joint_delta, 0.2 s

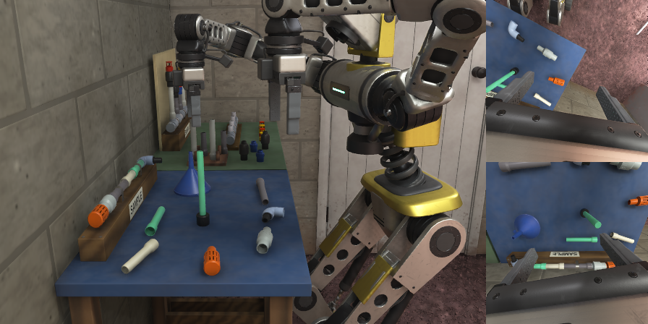R joints 113 19 -94 82 -69 96 -117, 461 -56 254, 0 0 -100, 0 100 0, 110. L joints -15 129 41 118 -47 88 -133, 321 243 297, 0 0 -100, 0 100 0, 110. Torso joints 297. Base. Camera 551 1044 472, -18 -94 -29, -98 19 -2

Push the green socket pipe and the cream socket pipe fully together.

R500500500501500499500500 L501500500501500500500500 B499500500
